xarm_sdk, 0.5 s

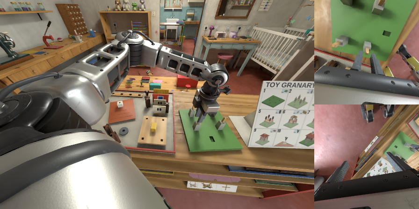R 344 -212 385, 0 0 -100, 0 100 0, 110. L 459 130 110, 0 -1 -100, -69 -73 0, 23. Base. Head 43 43. Camera 101 56 480, 53 50 -68, 69 -73 0
right.set_servo_cartesian([343.5, -212.2, 384.9, 180.0, 0.0, 180.0])
right.set_gripper_position(850)
left.set_servo_cartesian([459.3, 130.2, 109.6, 179.9, -0.4, -43.3])
left.set_gripper_position(178)
base.move(0.0, 0.0, 0.0)
head.move(43.3, 42.9)

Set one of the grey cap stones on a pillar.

right.set_servo_cartesian([343.2, -211.8, 385.0, 180.0, 0.0, 180.0])
left.set_servo_cartesian([390.1, 200.1, 116.9, 180.0, -4.2, -33.2])
left.set_gripper_position(493)
base.move(-0.1, -0.1, 0.0)
head.move(43.2, 43.0)
